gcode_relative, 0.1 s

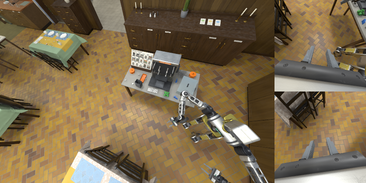R 483 -288 235, 65 0 -76, 0 -100 0, 40. L 433 210 336, 23 -60 -76, -93 -36 0, 40. Base. Camera 755 -326 1571, -8 -41 -91, -88 45 -12

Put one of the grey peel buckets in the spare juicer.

M100 (base) -32.8 -0.7 2.9
